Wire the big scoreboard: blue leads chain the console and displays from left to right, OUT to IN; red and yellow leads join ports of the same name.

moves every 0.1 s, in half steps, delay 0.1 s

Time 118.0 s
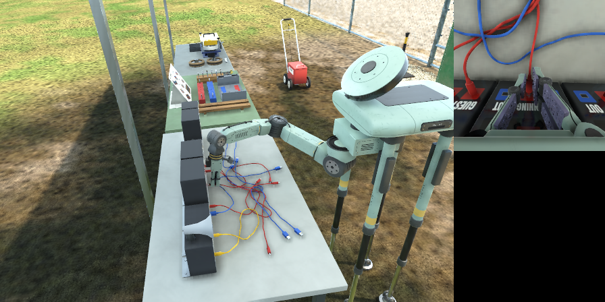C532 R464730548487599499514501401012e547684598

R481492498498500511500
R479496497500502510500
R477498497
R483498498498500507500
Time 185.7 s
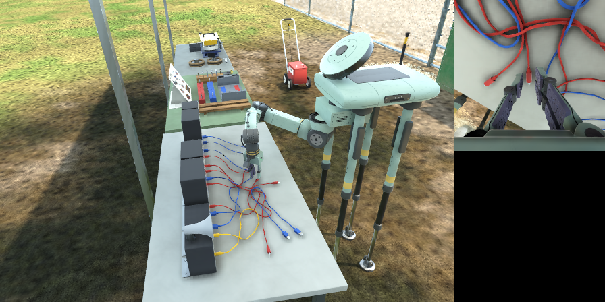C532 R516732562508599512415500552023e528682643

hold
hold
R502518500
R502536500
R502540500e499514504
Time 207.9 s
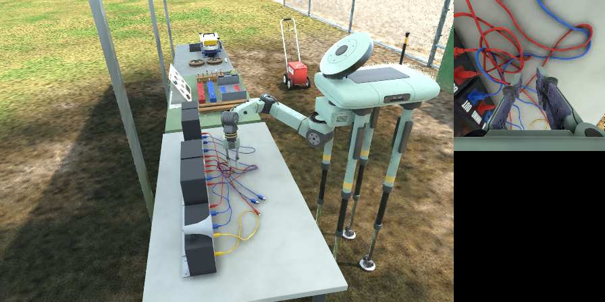C532 R489724575501599485600500506026e541679660

R545504380500460500500e447496424
R544504382500462500500e450498420
R542504385500462500500e453500415
R538510394498458500500e457508416
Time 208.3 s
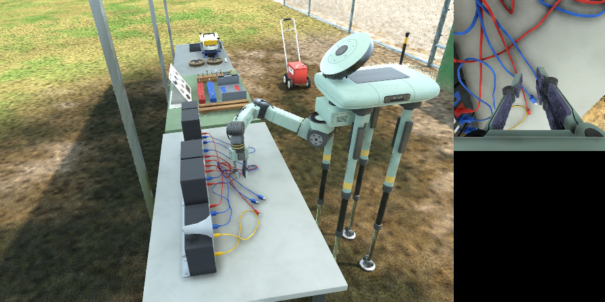C532 R498724553505599486595500531026e529678644

R536518401498454500500e462514419
R527526424500456500500e469522431
R521528443500460500500e479518446
R514526464498468500500
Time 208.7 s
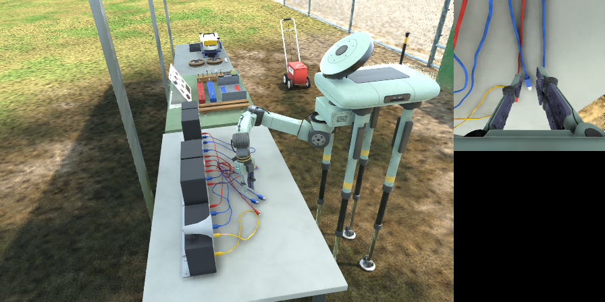C532 R506728531509599489578499562026e521680626

R509520477498476500500
R503512489
R501504498500496500500
R500500500
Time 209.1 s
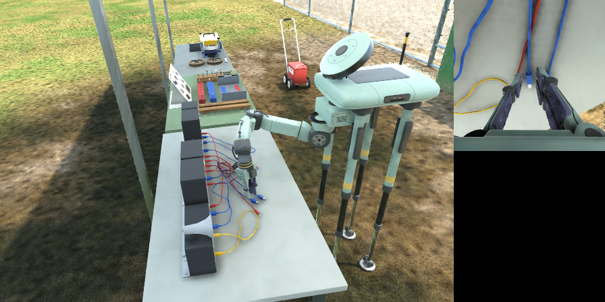C532 R507732527511599490569500573026e519683621

hold
R500500500499500502492
R502502501496500507500
R505504503490498517500
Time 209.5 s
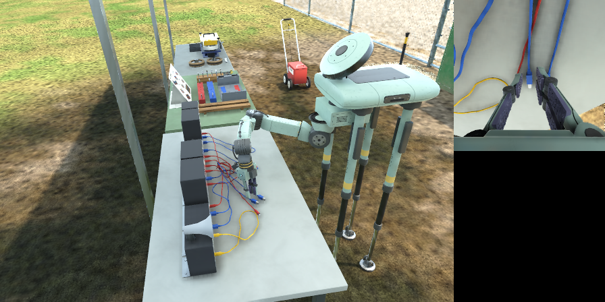C532 R507732527510599489568501573023e519684621

R508508506483498531500
R510510508477496541500e523496569
R512508507475498541500
R510508506478498536500
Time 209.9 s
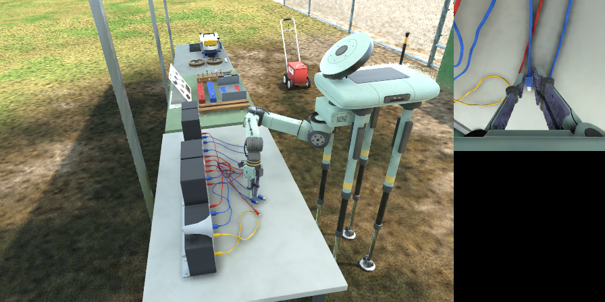C532 R509734528491597479565522573018e522683631

R507512504483498525500
R505514503491500513500
R502510501495500505500
hold
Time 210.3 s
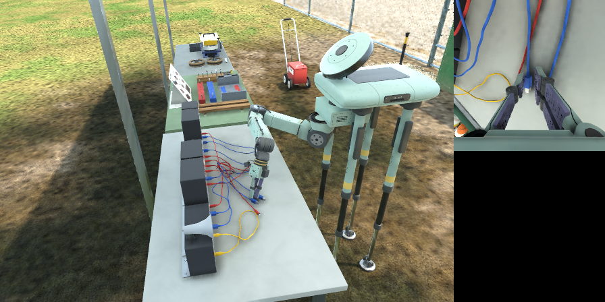C532 R511736529472590467558543569018e525685640

R500500500
hold
hold
R500506500
R498512499
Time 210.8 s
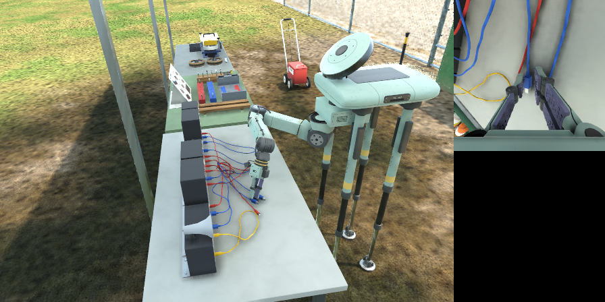C532 R511736529472590466557544569018e525686640

R498512499
R500508500
R497504497
R494504493
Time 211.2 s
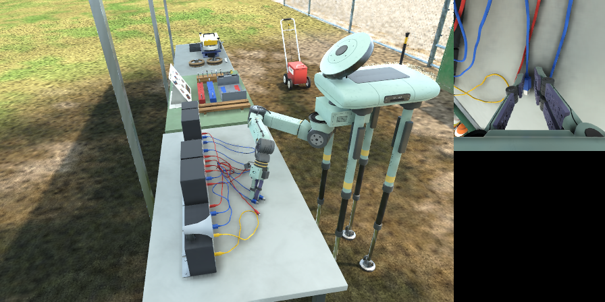C532 R510738529472590466557544569018e525687640

R494506491
R494506491
R494506493
R494506493503500497500
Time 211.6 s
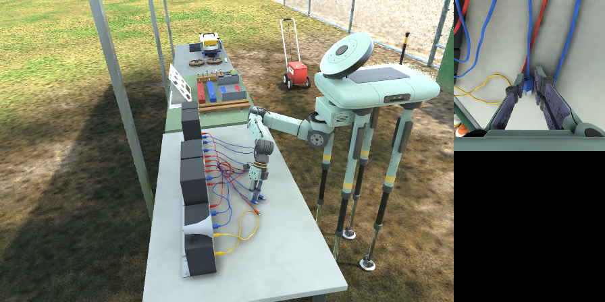C532 R509738527472590466557545569018e524687638

R495506495510500489500e492488475
R495506495518498479500
R493506496520496471500
R492502494520496464500
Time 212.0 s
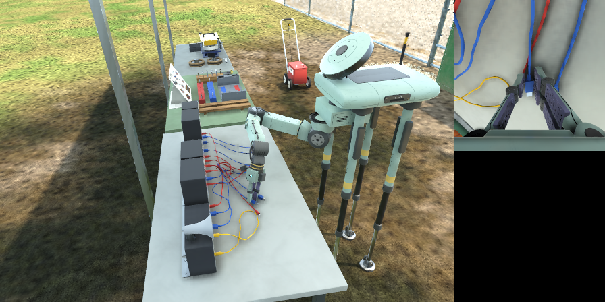C532 R508739526481594473560533573018e523685634

R492500494520496462500
R494500493519498467500
R495502495517500475500
R497502497513500485482e493492465
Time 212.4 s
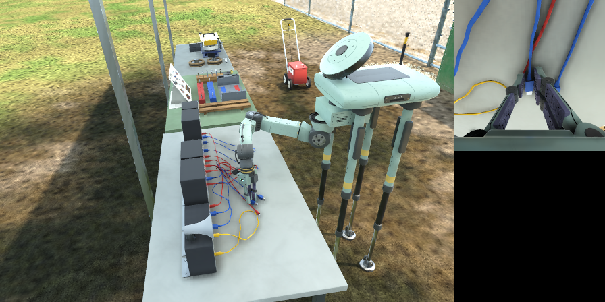C532 R506739524507599486564506577018e519687623

hold
hold
R500500500500500500500
hold
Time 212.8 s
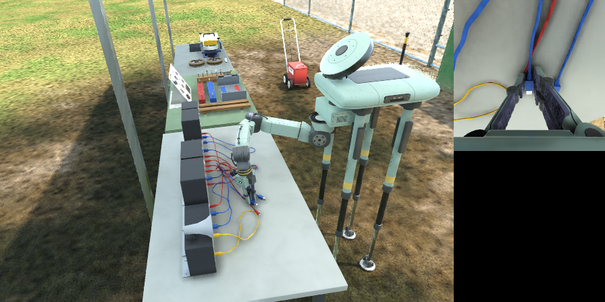C532 R506739524511599490564500577015e518686618

hold
hold
hold
R498480499500506500500
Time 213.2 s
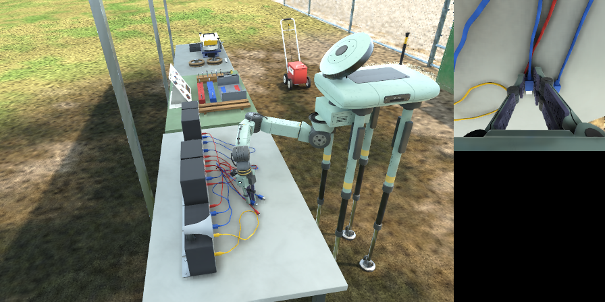C532 R506739524511599490564500577015e518686618

R494458499500514500500
R489438498500530500500
R485430499500544500500e510456500
R483434498500552500500e513452501
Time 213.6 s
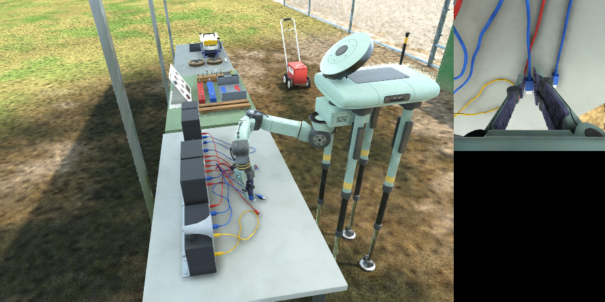C532 R505732524510599489572500569015e519682618

R483450498500556500500e513458501
R483466498500560500500e511468503
R483476498500560500500e511470503
R483484498500560500500e505488503
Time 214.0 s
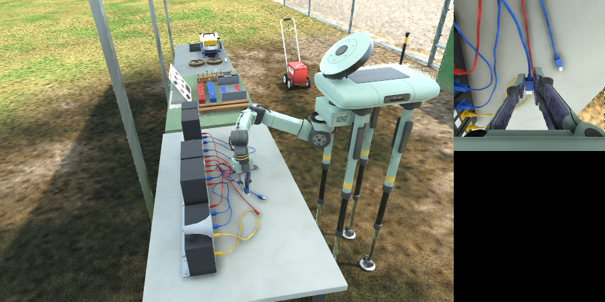C532 R501720523504599486596500530015e521674618

R483490498500560500500e498506500
R481496498500560500500
R481496498500560500500e499500496
R479496499500560500500e497506495
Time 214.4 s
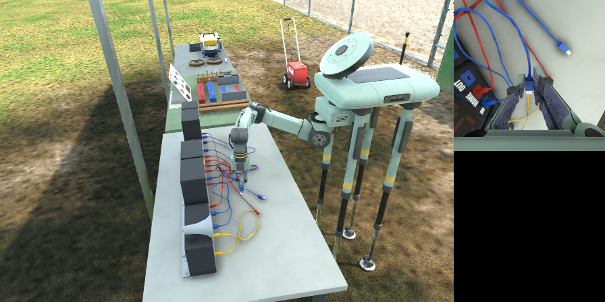C532 R497718523498599485599500486015e522672618

R477496497498562500500e500496492
R474498496500562500500
R472498496500560502500
R468498497500560502500e494508483
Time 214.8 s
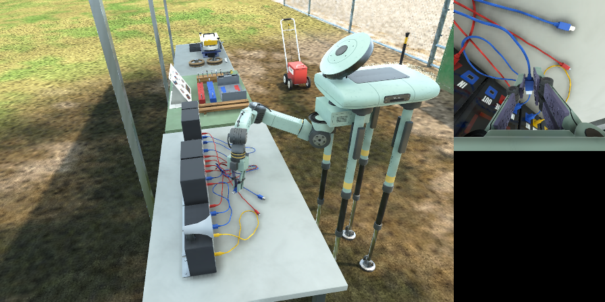C532 R492717522492599487583500444015e522671616

R467500498500558500500e491514482
R462504497498558500500e497500478
R460504495500558502500
R462508495500556502500
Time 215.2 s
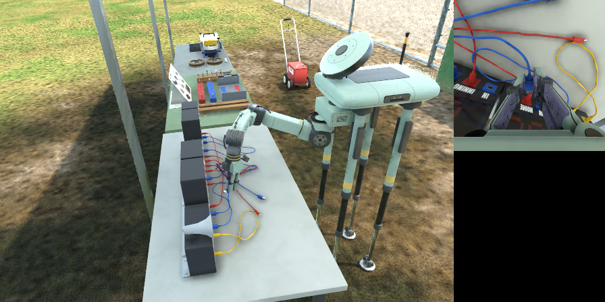C532 R484717522487599492552500414015e521672612

R462516497500550500500
R464530496498540500500
R467542498498532500500
R475546498500520500500e493518487
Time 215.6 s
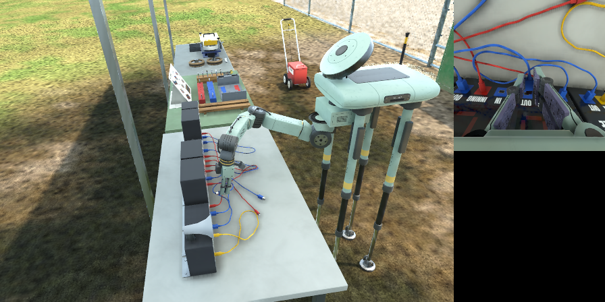C532 R476722521485599497520500402015e520672606

R483538498e496512493
R493522498
hold
hold
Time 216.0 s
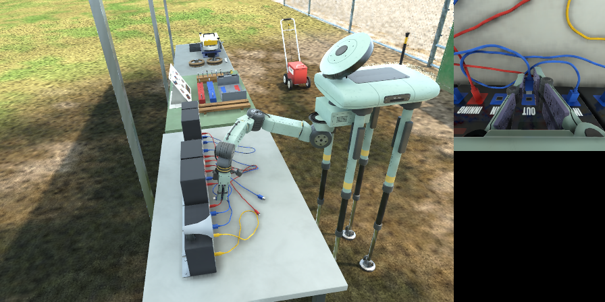C532 R473728521485599498514500401015e519675604

R500500502
R498500500
R492500500
R487500497
R483500498500502500500
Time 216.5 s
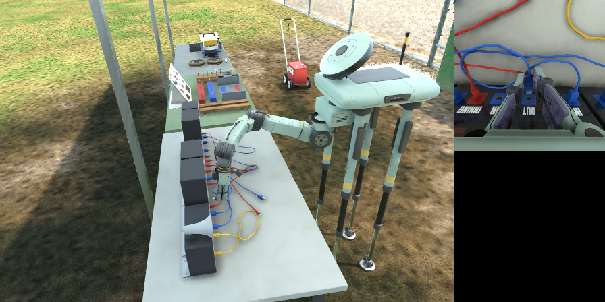C532 R473728521485599498514500401015e519676604

R483500498
R483500498500500502500
R483500498499500504500
R485500497499500506500
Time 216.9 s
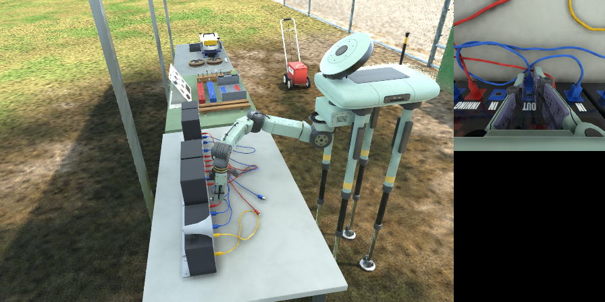C532 R469728520485599498514500401015e519677602

R485500499499500506500
R481500498498500509500
R475500498498500511500
R473502498498500511500
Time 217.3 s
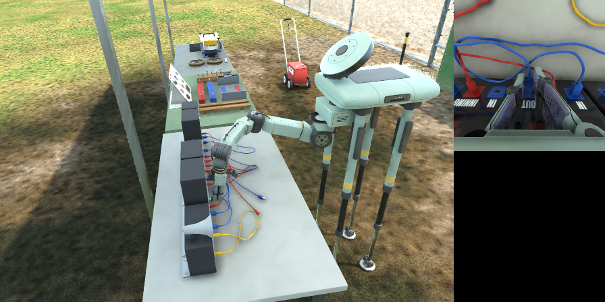C532 R468728520482598498514500401015e519677602

R477502499
R479500499
hold
R484500500498502507500
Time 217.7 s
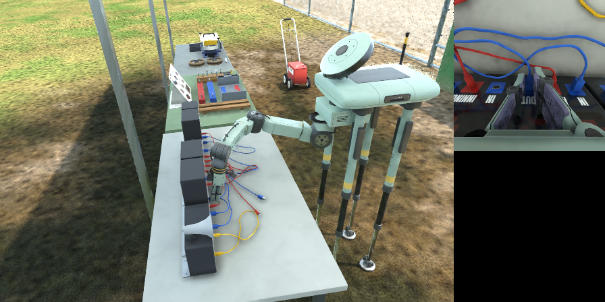C532 R466728520480598498515501401015e518677601

hold
hold
R492500500499500502500
R500500500500500500511e503492503
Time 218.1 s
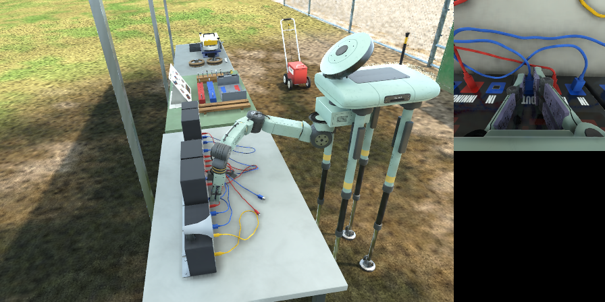C532 R466728520479598497514500401015e518677602

R500500502
hold
hold
R502496500500498500500
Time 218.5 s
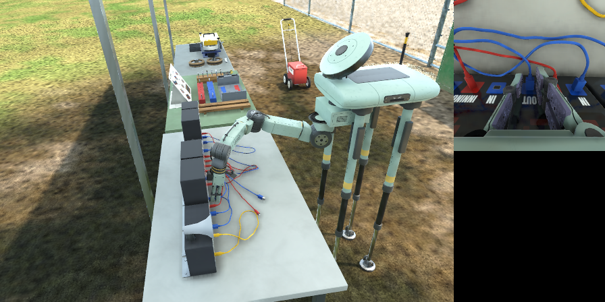C532 R465729520479598497514500401026e519676602

R511484502500492500500
R521472503500482500500
R532470507500466500500
R539476507500454498500
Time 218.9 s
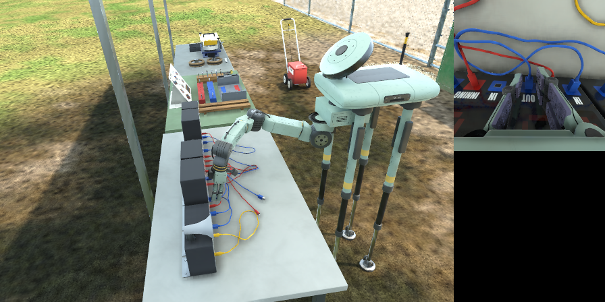C532 R468725520479598496521500402026e519675604

R542486510501444498500e503500538
R544494510501440498500e503502538
R544498510501438498500e503508536
R542502510501438498500e502512533
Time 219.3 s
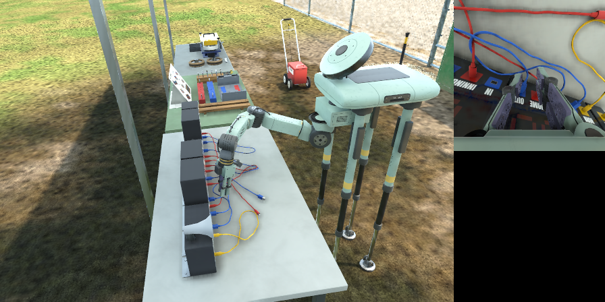C532 R477722522483598489556501417026e520674612

R540504513501438498500
R542504512501440498500
R544504512501440498500
R544504512501438498500e501514522
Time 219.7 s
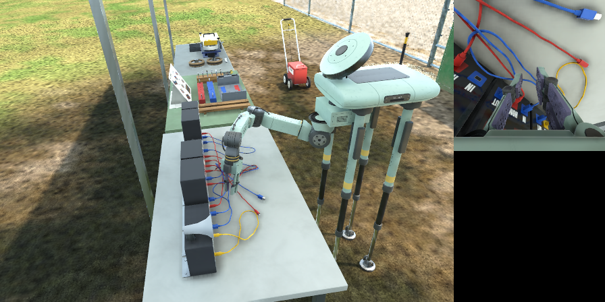C532 R486722525490598484587500451026e520678619

R546506513502438500500
R546504513502440500500
R548506513502438500500
R548506513502438500500
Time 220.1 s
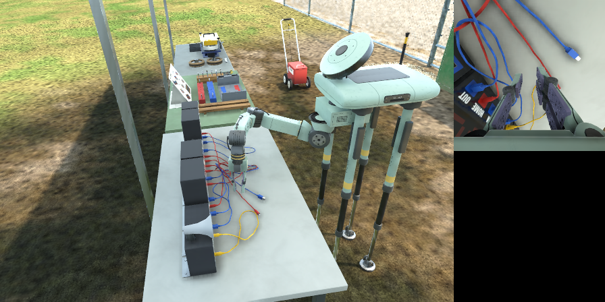C532 R495723527498598482600501494026e520682623

R546508513502440500500e500512508
R545510514504444499500
R545514514502446500500
R540518511502450500500
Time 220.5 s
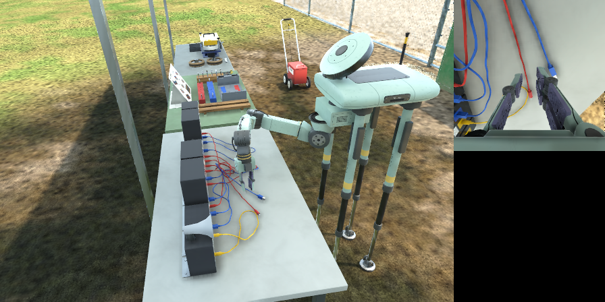C532 R505725530505599485593501537026e520685626

R535524510502456500500
R533526508502458500500e499516502
R527524508502466500500
R518518506500476500500
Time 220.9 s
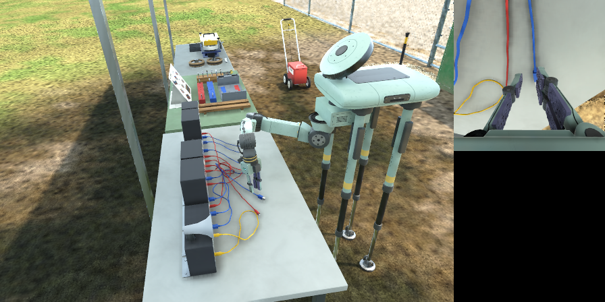C532 R513730533510599489575500566026e519690627

R511512502500488500500
R502504501
hold
hold
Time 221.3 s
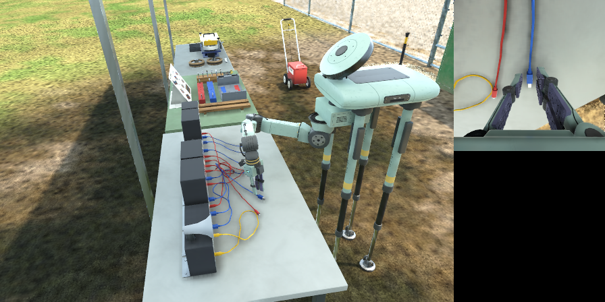C532 R516732533511599490567500574026e519692627

R500502498509500496492
R497504495520498491500
R494508491532498486500e491450428
R494510491541498482500e495432411
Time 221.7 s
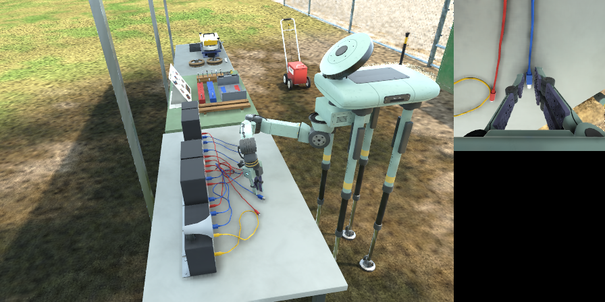C532 R515733533516599500566490574018e518691622

R494508491543496481500e499442403
R494508491539494482500e503458403
R494510493528496489500e506472431
R497512497515498494500e504488464
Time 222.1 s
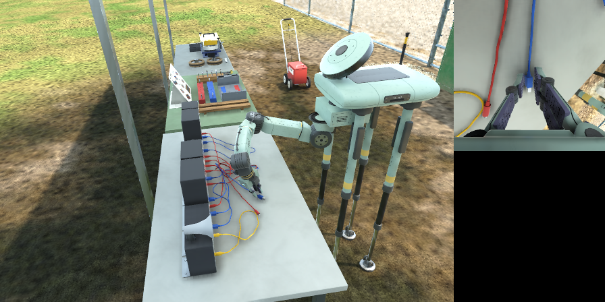C532 R514735531528592529561460569018e518679603

Re501496487
R500504500
hold
hold
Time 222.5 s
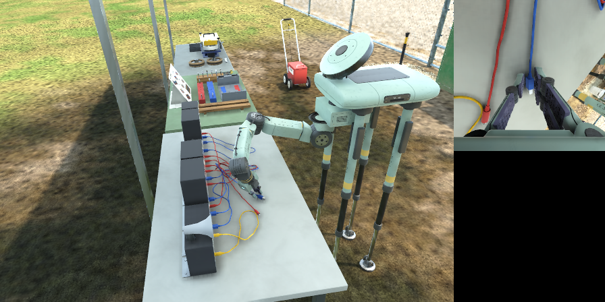C532 R514736531529590533560456567018e518677598

R498508500
R498514499
R500512498
R500506500
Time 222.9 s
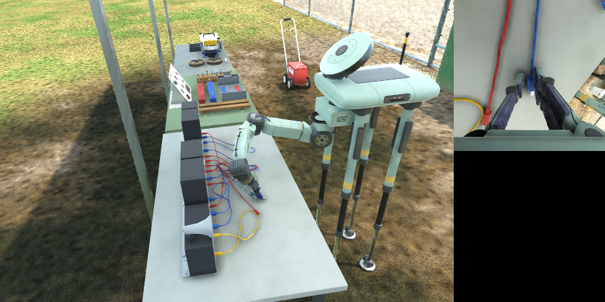C532 R513738530529590532560456567018e518678598

R503504503
R506504507
R509504510
R509506510
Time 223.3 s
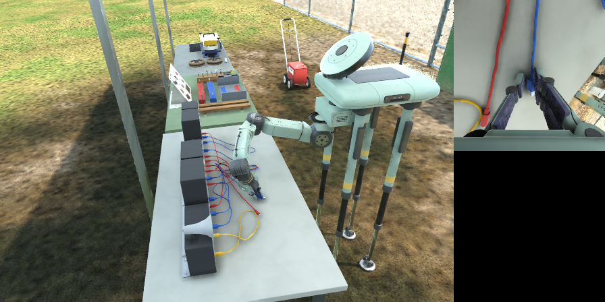C532 R514738531529590532560456567018e518678599

R508508508
R505508505499500502500
R505506505489502507500
R503506505478504511500e506488558
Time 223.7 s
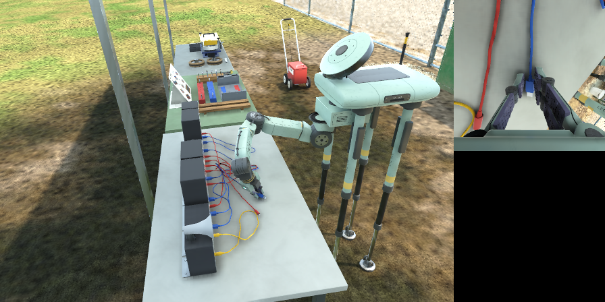C532 R516738533528590532560457568019e518678601

R504506507466504514500
R504504509461504516500
R504504509461504516500
R504504509463504515500e520510592
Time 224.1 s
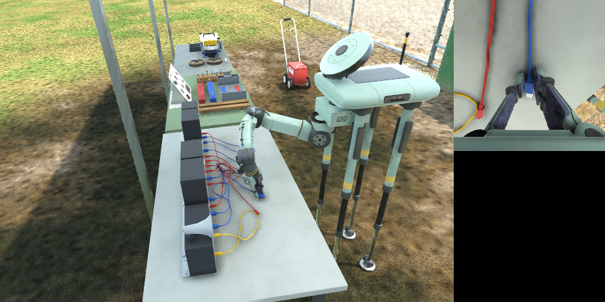C532 R517739535519598508565481574018e520677616

R503502505472502511500
R503502503483500508491
R500502502493500504491
R500502500498500500491
